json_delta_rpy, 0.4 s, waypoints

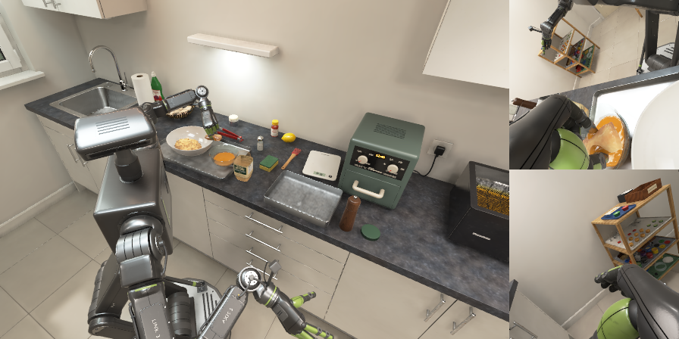R 487 -419 110, 90 -4 -43, -4 -100 0, 96, tips 15 -12 123, 21 106 124, 4 106 126, -13 107 121, -27 101 104. L 308 527 142, 22 -2 -97, 8 100 0, 11, tips 15 -27 124, 16 -61 125, 7 -45 63, -10 -42 57, -22 -42 51. Base. Camera 222 -700 911, 19 75 -63, 97 -24 1

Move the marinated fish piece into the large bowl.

{"right": {"position": {"x": -0.4, "y": 0.2, "z": 0.3}, "thumb": {"thumb_x": -0.2, "thumb_y": -0.6, "thumb_z": 0.2}, "index": {"index_x": -0.1, "index_y": 0.1, "index_z": 0.1}, "middle": {"middle_x": 0.0, "middle_y": 0.2, "middle_z": 0.0}, "ring": {"ring_x": 0.1, "ring_y": -0.9, "ring_z": 0.0}, "little": {"little_x": -0.8, "little_y": 3.1, "little_z": -1.9}}, "left": {"position": {"x": -61.4, "y": 77.9, "z": -3.1}, "rotation": {"roll": -0.4, "pitch": 0.1, "yaw": 23.5}, "grip": 0.01, "thumb": {"thumb_x": 0.8, "thumb_y": -11.7, "thumb_z": -2.8}, "index": {"index_x": 1.7, "index_y": 11.4, "index_z": -3.5}, "middle": {"middle_x": -0.1, "middle_y": 0.0, "middle_z": 0.0}, "ring": {"ring_x": 0.0, "ring_y": -1.0, "ring_z": -1.0}, "little": {"little_x": 0.4, "little_y": 0.0, "little_z": -0.2}}, "base": {"forward": -0.1, "left": 0.1, "turn_left": 0.0}}
